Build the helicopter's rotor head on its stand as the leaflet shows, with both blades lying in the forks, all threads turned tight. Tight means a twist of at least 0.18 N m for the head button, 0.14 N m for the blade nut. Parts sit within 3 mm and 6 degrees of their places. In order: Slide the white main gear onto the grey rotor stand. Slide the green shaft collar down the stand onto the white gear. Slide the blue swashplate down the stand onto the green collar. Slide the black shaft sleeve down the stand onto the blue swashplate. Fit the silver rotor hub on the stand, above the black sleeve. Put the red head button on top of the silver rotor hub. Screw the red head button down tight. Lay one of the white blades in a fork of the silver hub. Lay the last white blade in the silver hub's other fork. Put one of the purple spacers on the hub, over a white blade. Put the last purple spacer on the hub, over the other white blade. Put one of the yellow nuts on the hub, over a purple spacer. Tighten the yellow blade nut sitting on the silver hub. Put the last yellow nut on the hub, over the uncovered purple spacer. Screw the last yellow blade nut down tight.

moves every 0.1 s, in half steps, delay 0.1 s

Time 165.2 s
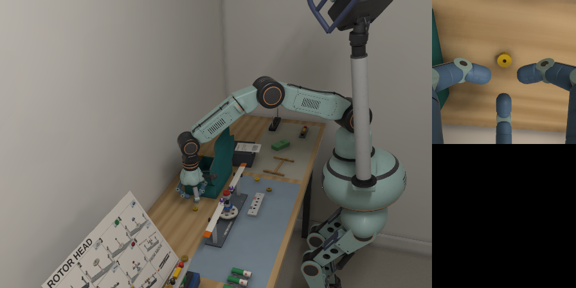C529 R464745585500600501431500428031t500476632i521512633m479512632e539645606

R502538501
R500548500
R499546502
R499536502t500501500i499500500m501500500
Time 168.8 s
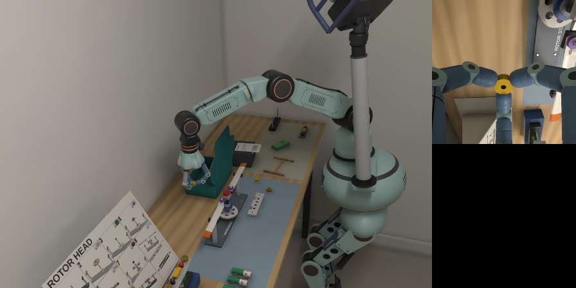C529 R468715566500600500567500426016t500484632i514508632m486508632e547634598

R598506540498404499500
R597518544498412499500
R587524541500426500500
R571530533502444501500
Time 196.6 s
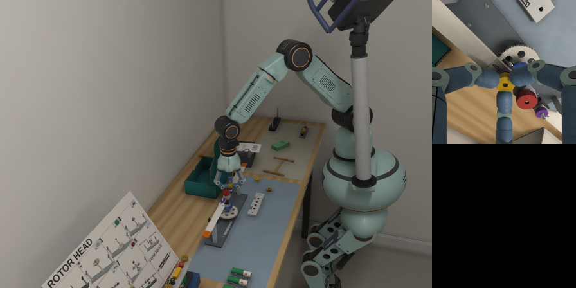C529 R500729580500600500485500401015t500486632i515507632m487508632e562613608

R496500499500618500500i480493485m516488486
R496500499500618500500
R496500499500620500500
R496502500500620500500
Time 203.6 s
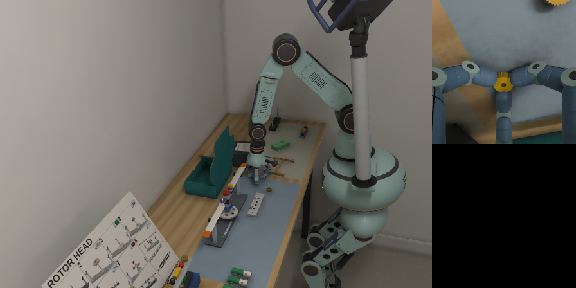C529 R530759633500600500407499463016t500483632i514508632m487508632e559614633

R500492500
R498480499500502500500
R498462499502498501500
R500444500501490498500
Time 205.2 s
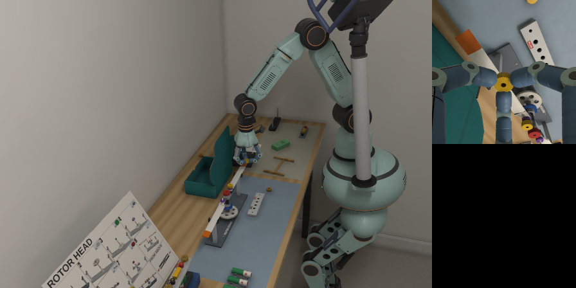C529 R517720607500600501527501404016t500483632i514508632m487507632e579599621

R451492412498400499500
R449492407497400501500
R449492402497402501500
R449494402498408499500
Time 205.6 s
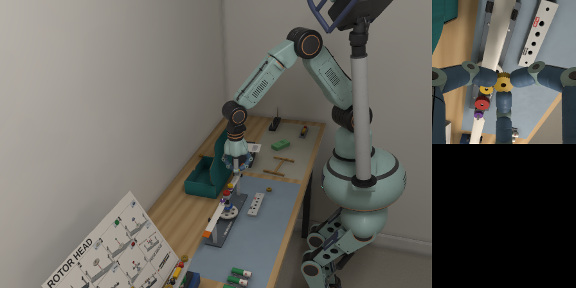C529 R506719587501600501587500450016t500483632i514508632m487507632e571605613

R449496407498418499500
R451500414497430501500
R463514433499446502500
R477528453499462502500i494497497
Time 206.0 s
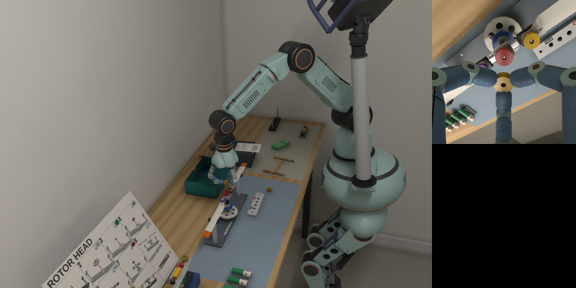C529 R496718567501600501599499510016t500483632i514508632m487507632e563614602

R486530476497478501500
R495524492497488501500
R498514499
hold
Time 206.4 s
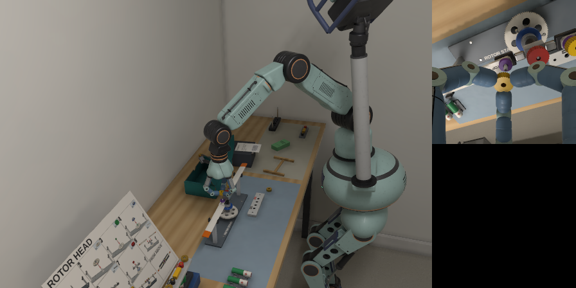C529 R492723560500600501595499530016t500483632i514508632m487507632e558620597

hold
hold
R502502501
R502504501
R502506501
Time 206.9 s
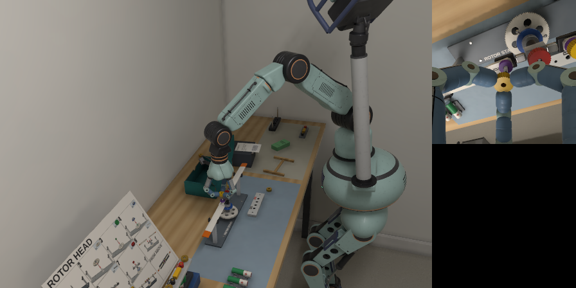C529 R492724560500600500595500530016t500483632i514508632m487507632e558620597

R501508503
R501510503
R502508501
R502508501
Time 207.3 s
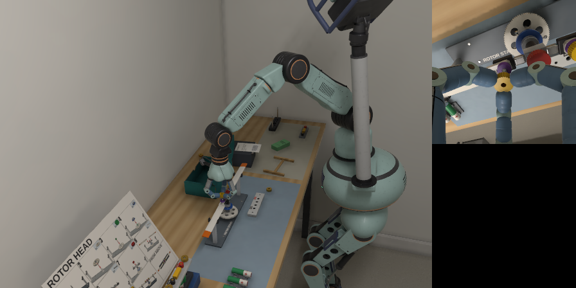C529 R492726560500600500595500530016t500483632i514508632m487507632e558620597

R502506501
R500506500
R500504500
R500506500
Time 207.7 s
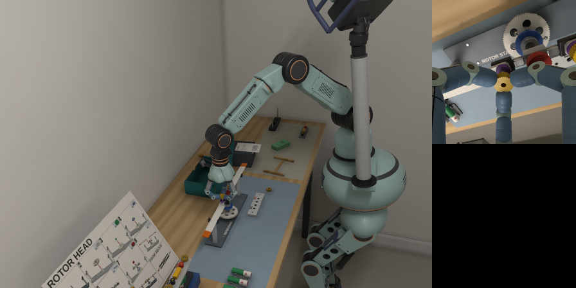C529 R493727561500600500595500530016t500483632i514508632m487507632e558621597

R500506500
R500506500
R500506500
hold
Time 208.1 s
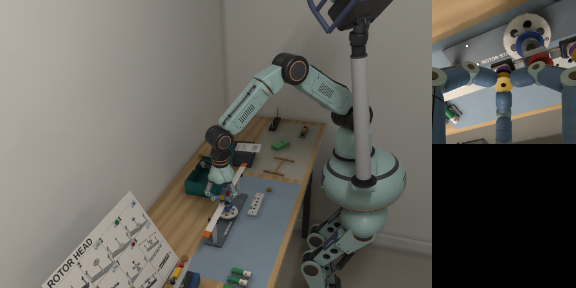C529 R493728560500600500595500530016t500483632i514508632m487507632e557621597

R500504500
R500500500
hold
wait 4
R500500500500548500500
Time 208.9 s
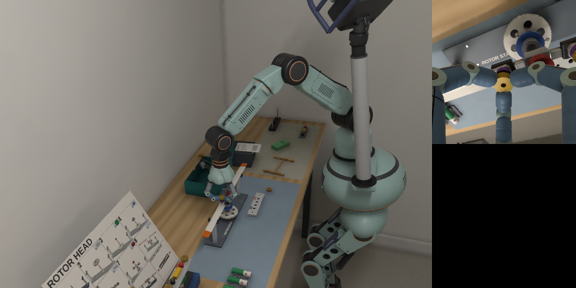C529 R493729560500600500595500530016t500483632i514508632m487507632e557621597

R500500500500598500500
R500500500500618500500
R499500502500618500500
R501500503500618500500
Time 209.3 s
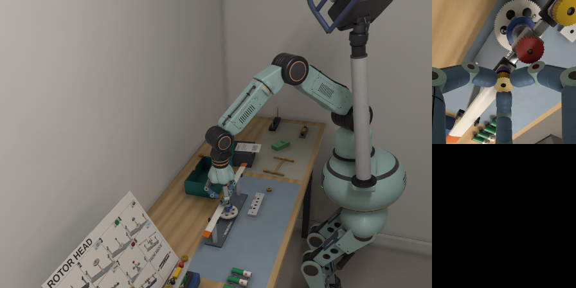C529 R492729560500600500593500462016t500483632i514507632m487508632e557621597

R501502503501616498500
R500502500501618498500
R500500500503618499500
R501500503502616501500
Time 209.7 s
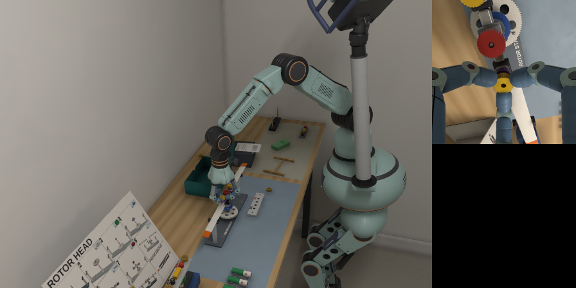C529 R492729560500600500530500404016t500483632i514508632m487508632e557622597

R501502503500618500500
R502502501500618500500
R502500501500618500500
R502500501500616500500
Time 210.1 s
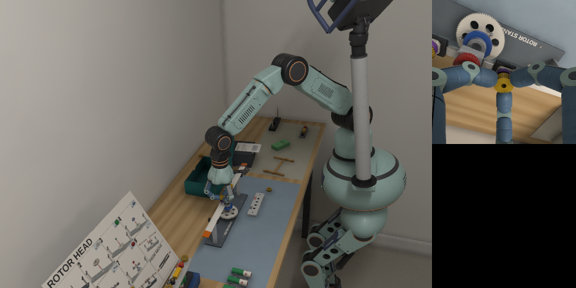C529 R492729560500600500444500417016t500484632i514508632m487508632e557622597

R502502501500620500500
R502502501500618500500
R502500501500618500500
R500500500500618500500
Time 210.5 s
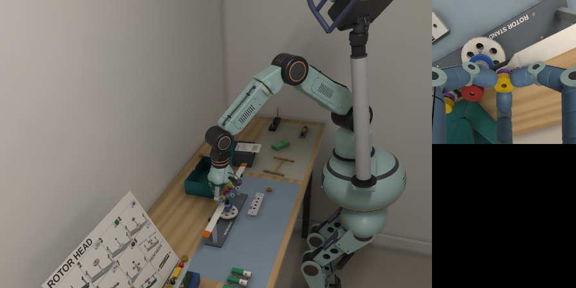C529 R492729561500600500400500491016t500484632i514508632m487508632e557621597

R500502500500618500500
R500502500500618500500
R500500500500618500500
R500502500500620500500
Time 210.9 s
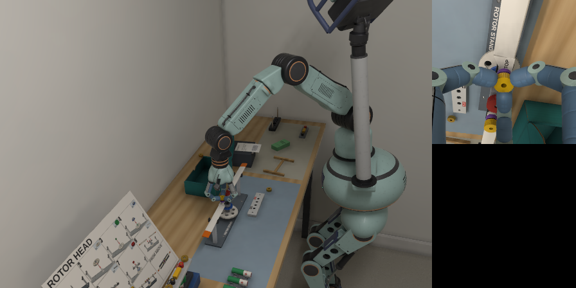C529 R492729561500600500430500572016t500484632i514508632m487508632e557622597

R500502500500618500500
R500500500501616498500
R500502500501618498500
R498502499502616501500
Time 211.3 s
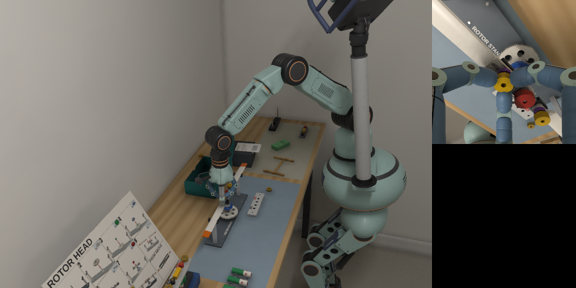C529 R492729561501600500511500599016t500483632i514508632m487508632e557622597

R498500499502612501500t500503498i495498497m504496497
R498502499500576500500t500501499i498499499m502499499
R500502500500528500500t500499500i501500500m499501500
R500500500500462500500t500497500i503501500m498502500
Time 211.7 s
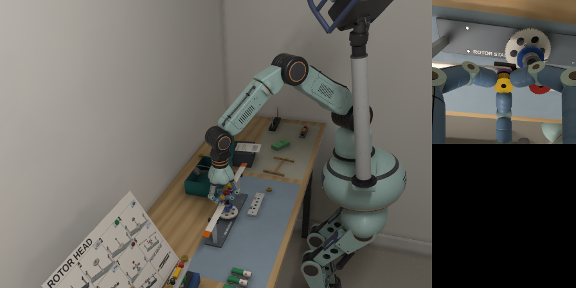C529 R492729561500600500570500571017t500483632i514508632m486508632e557622597

R500500500500408500500t500497500
R500500500500384500500i502501500
R500498500500380500500
R500498500498380499500m498500500
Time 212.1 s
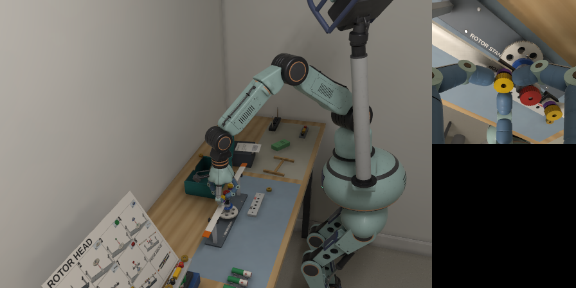C529 R492729561500600501499499600022t500480632i517509632m484510632e557622597

R500498500498382499500t500500501i501501501
R500498500500380500500
R500498500500378500500
R500500500498380499500
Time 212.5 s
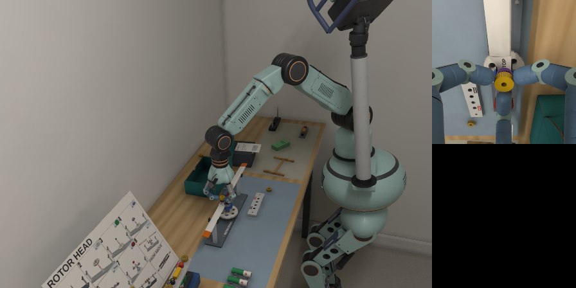C529 R492728561500600501429500570024t500480633i518510633m483510632e557621597

R498500499498382499500
R500500500500380500500
R500500500500380500500
R500500500500380500500
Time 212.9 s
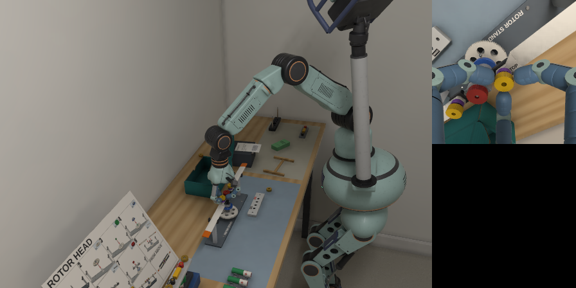C529 R492728561500600501401500489024t500480633i518510633m483510632e557621597

R500500500498378499500
R500500500498380499500
R500500500500380500500
R500500500500380500500
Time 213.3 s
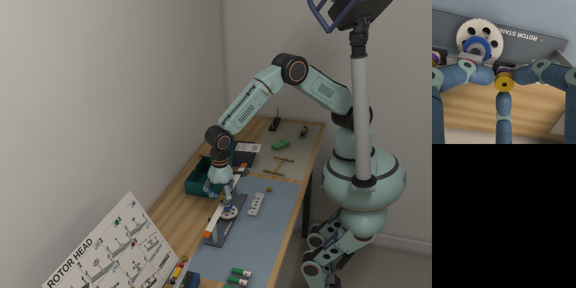C529 R492728561500600500447500415024t500480633i518510633m483510632e557621597

R500500500500378500500
R500500500500378500500
R500500500498382499500
R500500500498380499500
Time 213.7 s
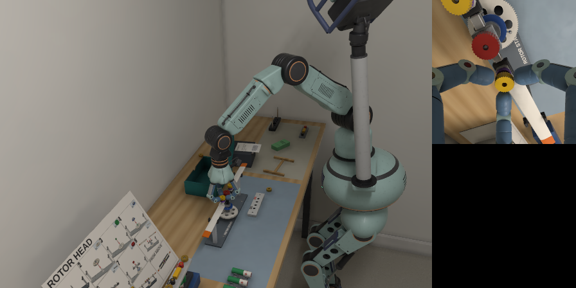C529 R492728561500600501534500406024t500480633i518510633m483510632e557621597

R500502500499380502500
R500502500499380502500
R500502500500380500500t500505500i495498500m504498501
R500502500500380500500
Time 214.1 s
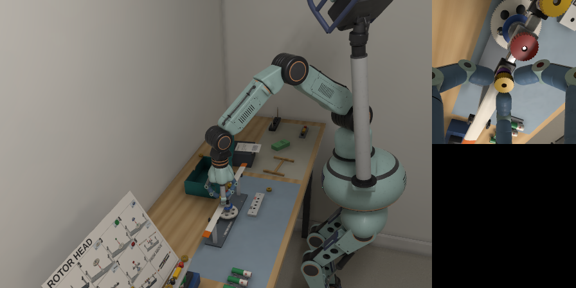C529 R492729561500600500595500468024t500480633i518510633m483510632e557621597

R500502500500388500500t500505500i495498500m504498500
R500502500500430500500t500500499i499499499m501500499
R500502500500476500500t500501498i497497497m504498497
Rt500504497i495496495m507497495
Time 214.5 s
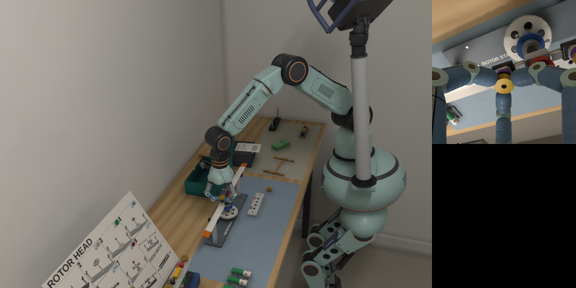C529 R492729561500600501595500532018t500483633i514509633m485508633e557622597

R500500500t500505497i493495495m508496495
R500500500500510500500
R500498500498550499500
R500498500498594499500i494496497
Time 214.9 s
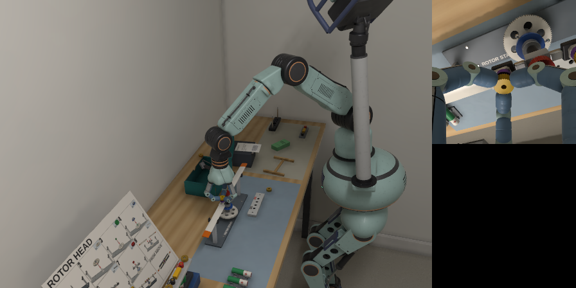C529 R492729561500600500597500525016t500484632i514508632m486508632e557622597

R500500500500614500500
R500500500500618500500m506496496
R500500500500620500500
R500500500501618498500
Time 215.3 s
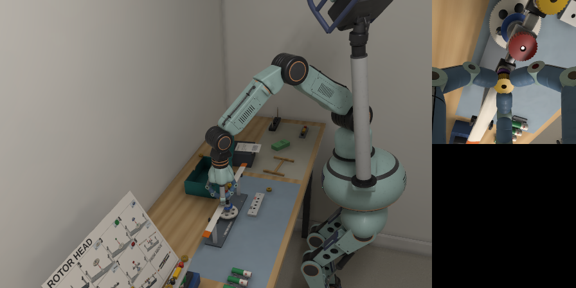C529 R492729560500600499583500444016t500484632i514507632m486508632e557621597

R500500500501618498500
R500500500501618498500
R500500500500618500500
R500500500500620500500
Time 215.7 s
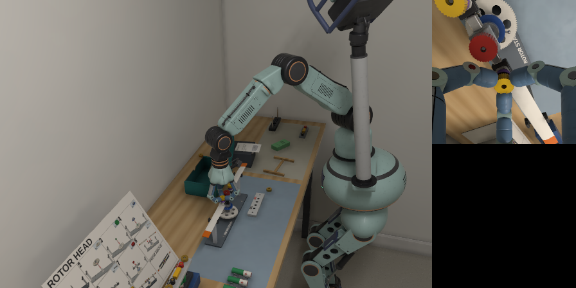C529 R492729560500600500509500400016t500484632i514507632m486508632e557622597

R500500500501618498500
R500500500501620498500
R500500500500618500500
R502500501500620500500i493498496m505495497
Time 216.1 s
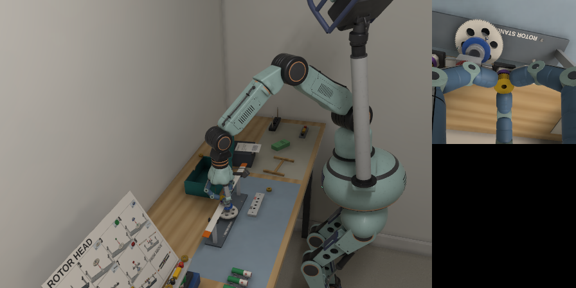C529 R492729560500600500428500431016t500484632i514507632m486508632e557622597

R502500501501618498500
R500500500501618498500
R500500500500618500500
R502500501500618500500
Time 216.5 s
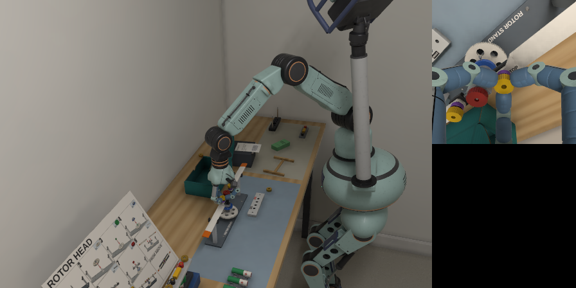C529 R492729560500600500401500512016t500484632i514508632m486508632e557622597

R502500501500620500500
R500500500500618500500
R502500501500618500500
R502500501501620498500
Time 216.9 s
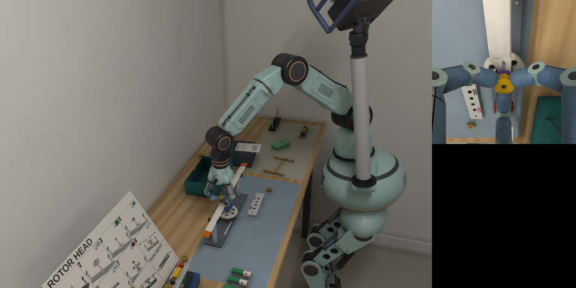C529 R492729560500600500447500585016t500484632i514508632m486508632e557621597

R500500500501618498500
R500500500500618500500
R502500501500618500500
R502500501500612500500t500503498i495497497m504497497
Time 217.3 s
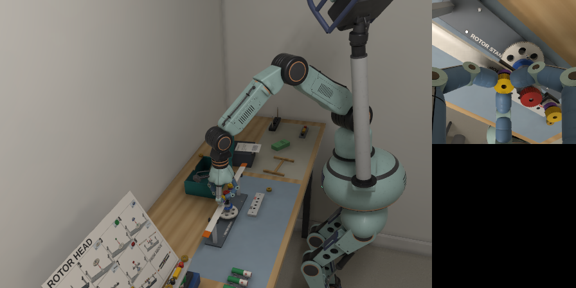C529 R492729560500600500533500594016t500484632i514508632m486507632e557622597

R503500499500576500500t500501499i498499499m501499499
R501500498500526500500t500499500i501501500m499501500
R500500500500460500500t500497500i502502500m497502500
R500500500500408500500i502502500
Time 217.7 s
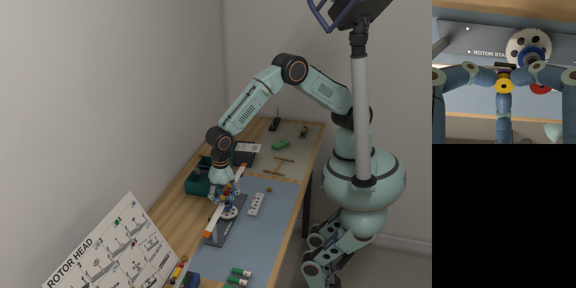C529 R492729560500600499567501574018t500483632i515508632m485508632e557621597

R500498500500386500500m498501500
R500498500499380502500
R500498500499382502500
R500496500500382500500t500499500i501501500m499501500
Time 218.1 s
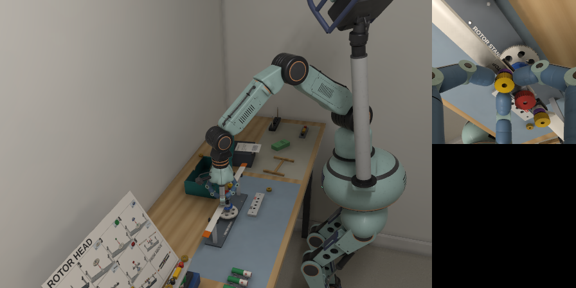C529 R493729560500600500488500599023t500481632i517510632m483509632e557621597

R500498500500382500500
R500500500500380500500
R500500500499380502500
R500500500499382502500t500500501
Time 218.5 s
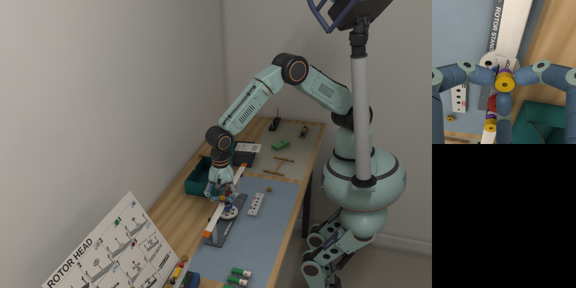C529 R493729560500600500415500553025t500480632i518510633m482510632e557621597

R500498500500382500500
R500500500500380500500
R500500500500380500500
R500500500500382500500
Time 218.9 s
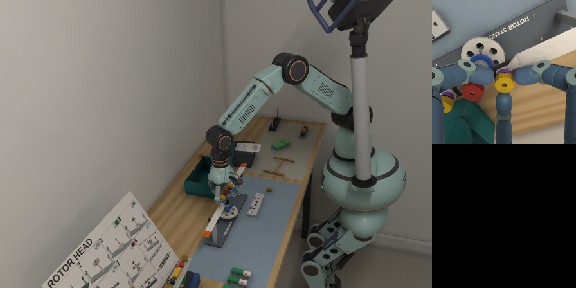C529 R493729560500600500406500467025t500480633i518510633m482510632e557621597

R500500500500380500500
R500500500500380500500
R500500500500382500500
R500500500499380502500
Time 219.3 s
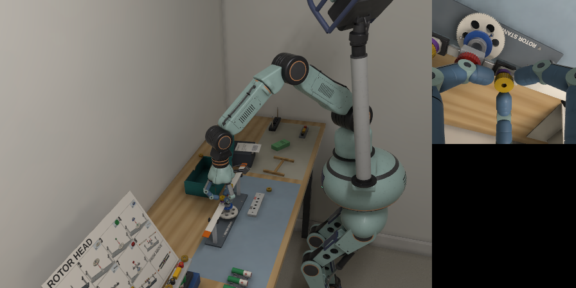C529 R493728561500600500467500405025t500480633i518510633m482510632e557621597

R500500500499382502500
R500498500500380500500
R500500500500382500500
R500500500499382502500
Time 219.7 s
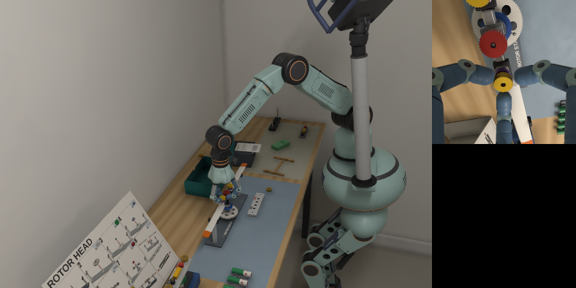C529 R493728560500600500554500416025t500480633i518510633m482510632e557621597

R500500500499382502500
R500502500500380500500t500505500i496497500m504498500
R500504500500378500500
R500502500499388502500t500505500i496497500m504498500
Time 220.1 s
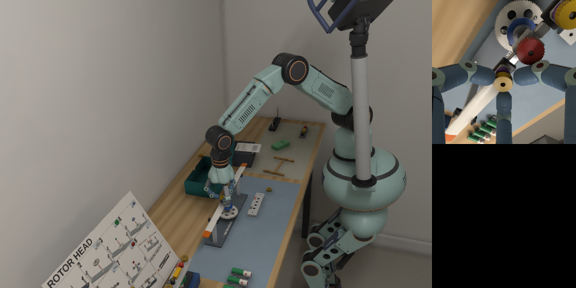C529 R493729561500600500599500490021t500482633i516509633m484509633e557621597

R500502500499432502500t500499499i496498500m504497500
R501500498500476500500t500501498i498499498m502499498
Rt500504497i496497497m504498497
R500500500t500506496i493496494m506497495
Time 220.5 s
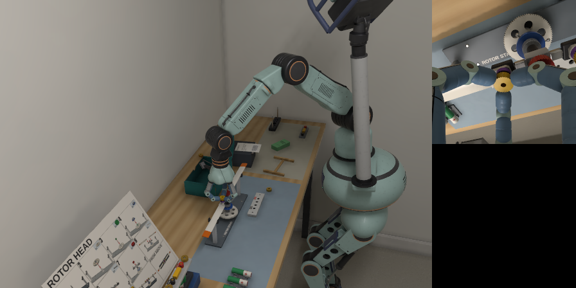C529 R493729560500600500595500532017t500482633i514508633m486508633e557621597

R500500500500510500500t500504498i495497496m504498497
R500500500500550500500
R500500500502594501500
R500500500503614499500i495497497
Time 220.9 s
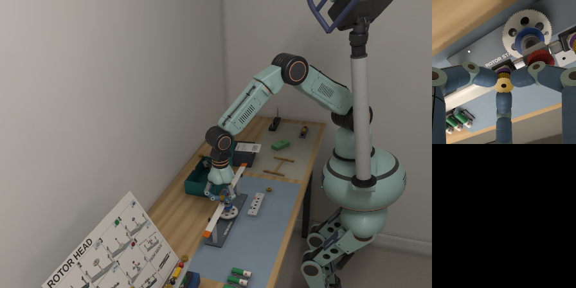C529 R492729560500600500600500506016t500484632i514508632m486508632e557621597

R500500500501616498500t500504498m505497497
R500500500500616500500i494496496
R502498501500618500500t500505498i493496496m506497497
R502500501500618500500
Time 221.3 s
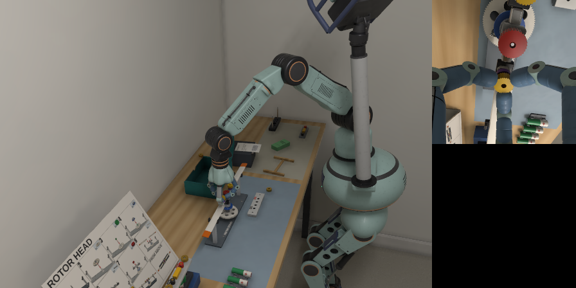C529 R492729560500600500568500427016t500484632i514507632m486508632e557622597

R500500500500618500500
R500500500501618498500m506496496
R502500501501620498500
R502500501500618500500
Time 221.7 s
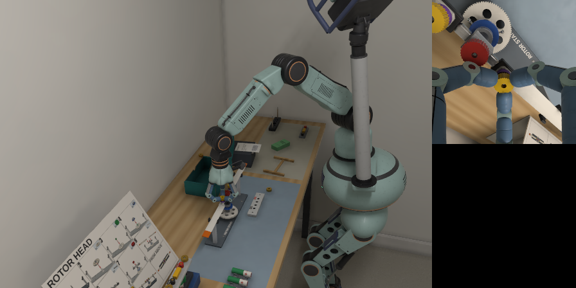C529 R492729560500600500486500401016t500484632i514508632m486508632e557622597

R502500501500618500500
R502500501500620500500
R500500500500618500500
R501500498500618500500
